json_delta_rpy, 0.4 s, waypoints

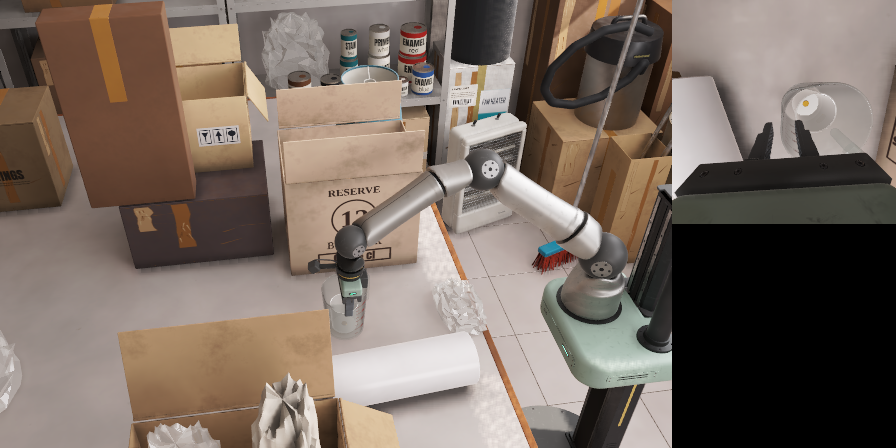R 677 -27 135, 4 -6 -100, 1 -100 6, 30. Base. Camera 835 1185 1372, -9 -78 -62, -99 12 -2

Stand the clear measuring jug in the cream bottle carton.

{"arm": {"grip": 0.06}, "base": {"forward": 0.0, "left": 0.2, "turn_left": 0.0}}
